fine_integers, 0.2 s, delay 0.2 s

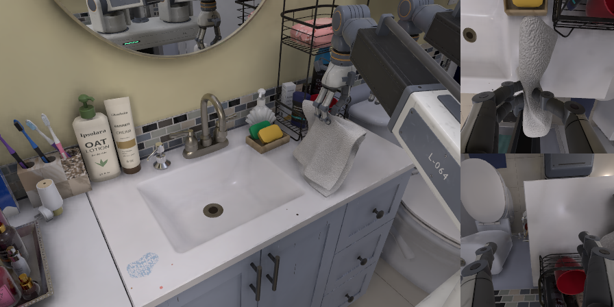R 609 -342 180, 0 0 -100, 0 100 0, 126, tips 0 -75 146, 12 74 147, -12 74 147. L 593 -72 189, 1 0 -100, 0 -100 0, 6, tips 0 -1 141, 12 -24 145, -12 -24 145. Camera 60 578 630, 70 -43 -58, -53 -85 -1
60906,-34164,18000,-6,-31393,-5,12610,0,-7490,14558,1151,7364,14674,-1152,7363,14674,59319,-7167,18943,31370,-10,195,596,0,-78,14060,1151,-2379,14505,-1151,-2389,14508

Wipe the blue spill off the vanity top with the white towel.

60904,-34171,17989,-7,-31407,8,12610,0,-7487,14560,1151,7360,14675,-1152,7360,14675,58774,1832,23489,31393,-5,156,28,0,-2742,12025,1152,331,13400,-1151,414,13381
